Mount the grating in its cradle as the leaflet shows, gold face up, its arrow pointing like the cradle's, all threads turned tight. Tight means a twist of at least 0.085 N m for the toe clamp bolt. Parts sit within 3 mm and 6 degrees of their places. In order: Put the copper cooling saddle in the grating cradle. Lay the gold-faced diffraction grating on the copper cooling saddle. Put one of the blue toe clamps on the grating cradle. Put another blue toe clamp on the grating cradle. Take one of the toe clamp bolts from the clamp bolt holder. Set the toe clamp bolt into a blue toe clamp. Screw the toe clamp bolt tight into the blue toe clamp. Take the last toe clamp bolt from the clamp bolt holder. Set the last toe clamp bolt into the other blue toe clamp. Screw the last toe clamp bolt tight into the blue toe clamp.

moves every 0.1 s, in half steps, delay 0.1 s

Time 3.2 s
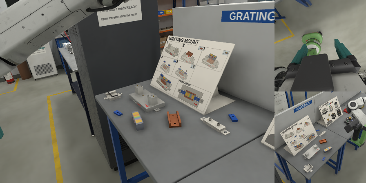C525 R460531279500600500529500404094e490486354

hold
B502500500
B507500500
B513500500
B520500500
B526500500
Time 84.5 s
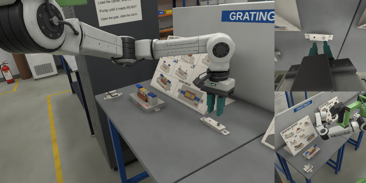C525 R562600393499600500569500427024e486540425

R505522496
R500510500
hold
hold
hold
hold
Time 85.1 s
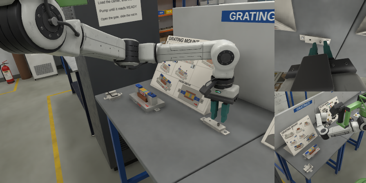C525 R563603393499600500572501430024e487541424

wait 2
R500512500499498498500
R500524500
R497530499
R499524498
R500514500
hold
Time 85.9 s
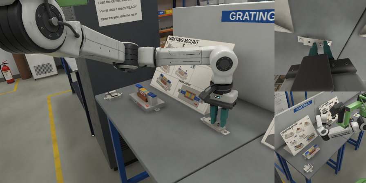C525 R563609393500600500572500431024e486545422

hold
R499498498502498499476
hold
R500500500500500500500
hold
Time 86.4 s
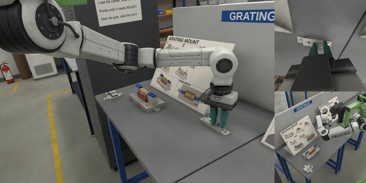C525 R563609393500600500573500431024e486545422

hold
hold
hold
hold
hold
hold
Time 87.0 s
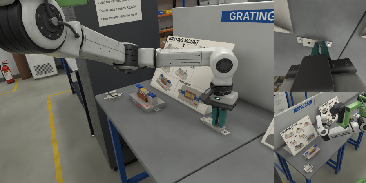C525 R563609393500600500573500431009e486545422

hold
hold
R500486500
R496472502500498500500
R484458518500486500500
R469454535500472500500e463484525
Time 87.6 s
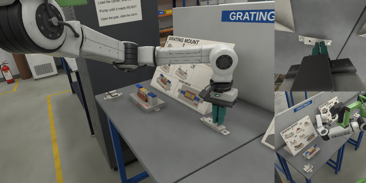C525 R562604394500600500575500434009e484543424

R450460556500456500500e441490529
R435470573500444500500e424496530
R428478581500434500500e413504526
R426482581500426500500e415508519
R426486581499420503500e418512511
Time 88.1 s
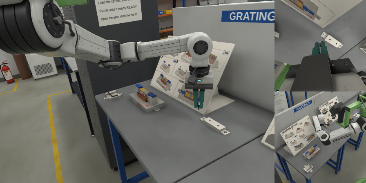C525 R546596412501600500598499481009e465543431

R427486583498416501500e420512506
R429486582500412500500e422512501
R427486583501410502500e428512498
R428486581501408502500e432504498
R426486581500408500500e432486505
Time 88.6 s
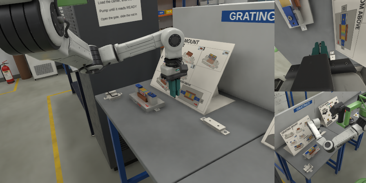C525 R527593434500600500582500557009e445546431

R427484583500408500500e436484503
R427486583500412500500e444494496
R428486581500416500500e450502491
R428486581500420500500e456498493
R426486581501426502500
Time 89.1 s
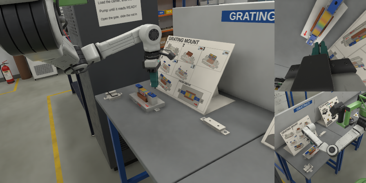C525 R508589456500600500518500598009e430544431

R428488581501434502500
R433496576500446500500
R441506566500458500500
R463516542503474501500e486498497
R485520517503486501500
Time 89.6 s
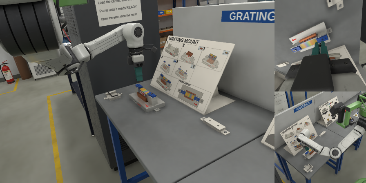C525 R493589473500600500473500596009e424543429

R495514504
hold
hold
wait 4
R502502499499500498500
R504506498
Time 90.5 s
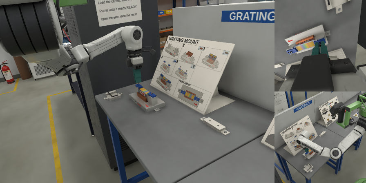C525 R492591474500600500471499596009e423544429

R503508497
R502508499
R500510500
R500512500
R499512498
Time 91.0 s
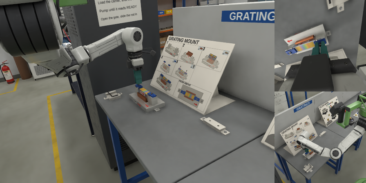C525 R493594474500600500471500596009e424545428

R498510501
hold
R499502498
hold
hold
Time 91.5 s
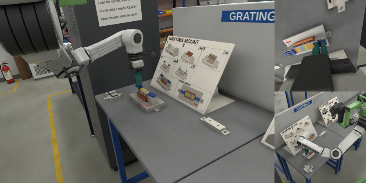C525 R492595474500600500471500596009e423546428

R499502498498544501500
R499502498498588501500e495478509
R499502498500610500500
R500502500500612500500e493476509
R500502500501612502500
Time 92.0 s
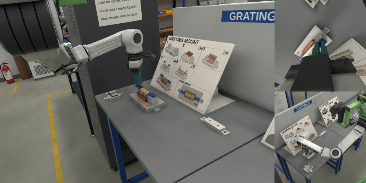C525 R492595474501600500539500592009e422542430

R500502500501612502500e496474510
R500502500500612500500
R500502500500612500500
R500502500500612500500e497478508
R500502500500612500500
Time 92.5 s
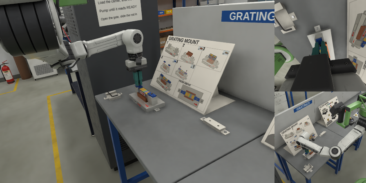C525 R492595474500600499599500516009e421536432

R500502500502610499500
R500502500502610499500e496480506
R500502500501612502500
R502502499501612502500
R502502499500610500500e500484504
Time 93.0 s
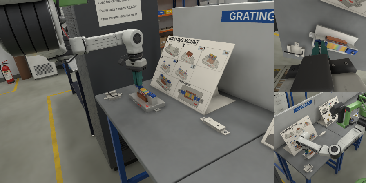C525 R492595474499600500567501426009e420531433

R502502499500610500500
R502502499502612499500
R502502499502612499500e497486503
R502502499500610500500
R502502499500610500500
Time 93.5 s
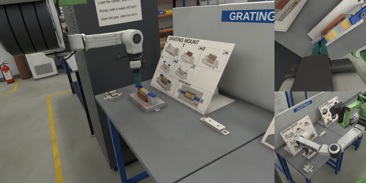C525 R492595474500600500465500406009e420527434

R502502499500612500500e499488503
R502502499500612500500
R502502499500612500500
R502502499500610500500e502486504
R502502499500610500500
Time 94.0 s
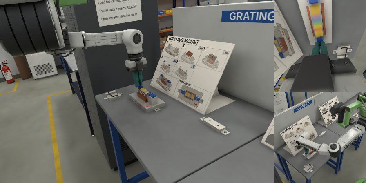C525 R492595474500600500405500469009e420524435

R501502497500612500500
R501502497500612500500
R501502497500604500500e501492502
R501502497499566498500
R501502497499526498500
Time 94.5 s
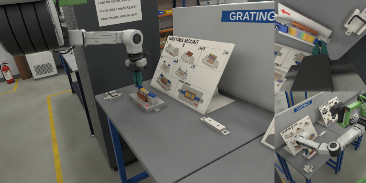C525 R492595474500600500416500554009e420522436

hold
hold
R501502497498500501510
R501502497498500501507
hold
R501502497500498500500
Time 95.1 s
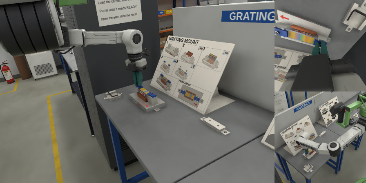C525 R492595474500600500417500556009e420522436

hold
hold
R500498500500492500500
R500498500500454500500
R500498500500412500500e500502500
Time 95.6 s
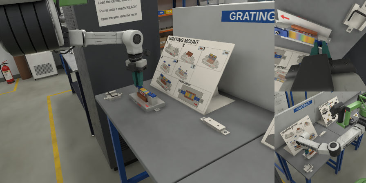C525 R492596473500600500414500551016e420523435

R500498500500388500500
R500498500500384500500
R500500500500384500500e498512496
R498500501500384500500
R500498500500384500500e499506498
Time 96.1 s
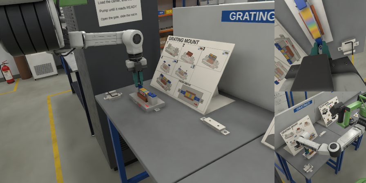C525 R492595474500600500410500456016e420525435

R500500500500384500500
R500498500500384500500
R500500500500384500500e500516496
R500498500500384500500
R500500500500386500500e501510497
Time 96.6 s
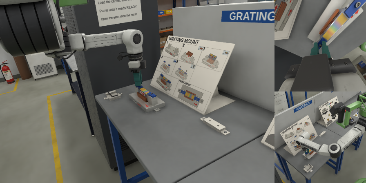C525 R492595474500600501493501400016e420528434

R499500498498386501500
R499498498498384501500
R500500500500384500500e502518495
R500500500500384500500
R500498500500384500500e500514496
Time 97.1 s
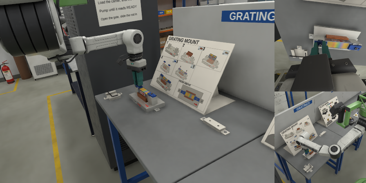C525 R492595474499600500582501443016e421533433

R499500498500384500500
R500498500500384500500
R500500500500384500500e504518494
R500498500500384500500
R500498500500384500500
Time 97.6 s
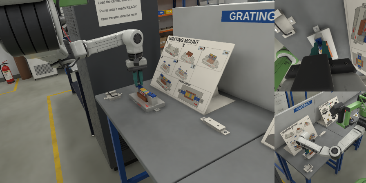C525 R492595474500600500590500543016e421537431

R501500497500386500500e505522491
R502500499500394500500
R500500500500430500500
R500500500500472500500
hold
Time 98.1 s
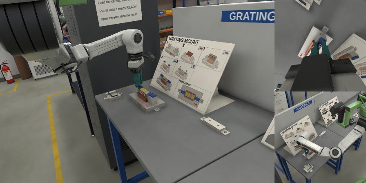C525 R492595474500600499529501596016e423542430

R500498500500500500484
hold
hold
hold
hold
hold
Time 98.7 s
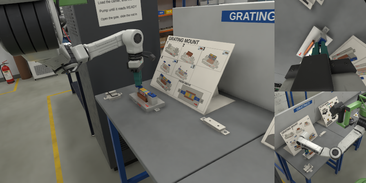C525 R492595474500600499529501596009e423542430

R500500500500508500500
R500500500500546500500e496486506
R500500500500588500500
R500500500500612500500e493474509
R500500500500616500500
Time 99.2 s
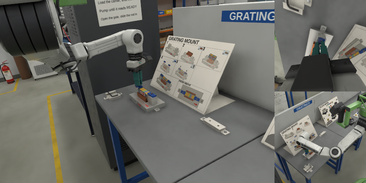C525 R492595474500600499573501568008e422538431

R500500500500616500500
R500500500502616499500e494478507
R500500500502616499500
R500500500500616500500
R500500500500616500500e499480507
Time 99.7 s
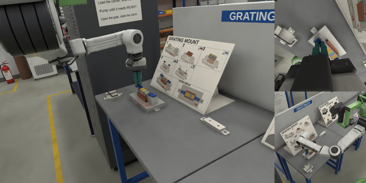C525 R492595474500600500596500471008e421533433

R500500500500616500500
R502500499500614500500
R502500499502614499500e498480505
R502500499502616499500
R502500499500616500500
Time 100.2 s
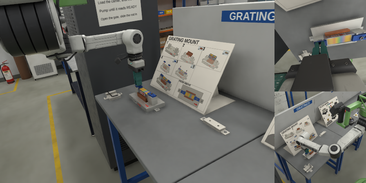C525 R492595474500600500524500403008e420528434

R502500499500616500500
R502500499500616500500e500484504
R502500499500616500500
R502500499500616500500
R502500499500616500500e498490501
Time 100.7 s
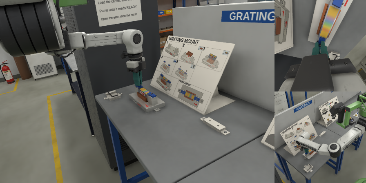C525 R492595474500600500428500430008e420525435

R502500499499616498500
R501500497499616498500e499486503
R501500497500616500500
R501500497500616500500
R501500497500608500510e501492502
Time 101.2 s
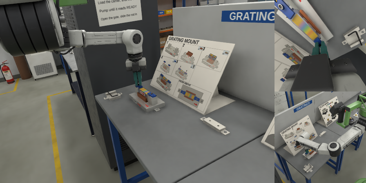C525 R492595474500600500404500527008e420522435

R501500497500570500508
hold
hold
R498498501500492500500
R498498501500454500500
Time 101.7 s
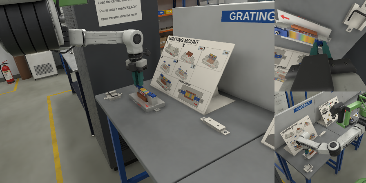C525 R492595474500600500416500554016e420522436

R500500500500412500500
R500500500500390500500e499508498
R500500500499384498500
R500498500500384500500e499506498
R500500500500384500500
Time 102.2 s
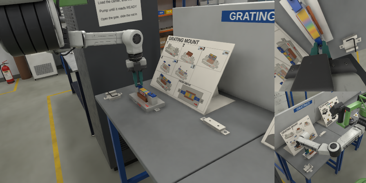C525 R492595474500600500406501465016e420524435

R500498500500384500500e499506498
R499500498500384500500
R500498500500384500500
R500500500500384500500e500516496
R500498500500384500500
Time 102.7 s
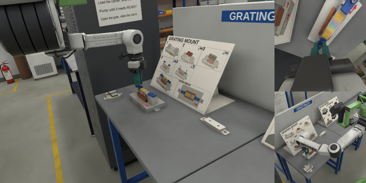C525 R492595474500600501483501401016e420527434

R499500498500384500500e501510497
R500500500500384500500
R498500501500384500500
R500500500499386498500e503516497
R499500498499386498500
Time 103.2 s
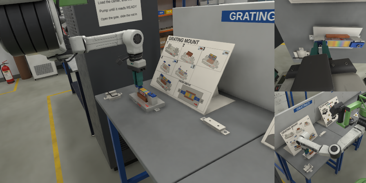C525 R492595474500600500576501435016e420531433

R500498500500384500500
R500500500498384501500e505516496
R500500500500384500500
R500500500500384500500
R501500497500384500500e504520494
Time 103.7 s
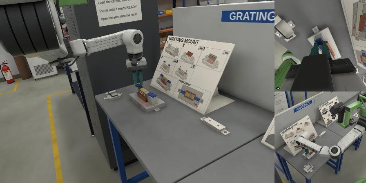C525 R492595474500600500594500533016e421536432

R500498500500384500500
R500498500500384500500
R500500500500392500500e503520492
R499500498500432500500
R500498500500474500500
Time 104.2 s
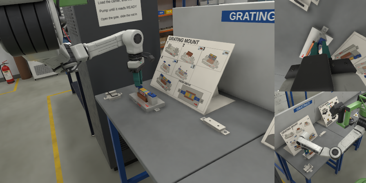C525 R492595474500600500531500595016e422541430

hold
R500500500500500500484
hold
hold
hold
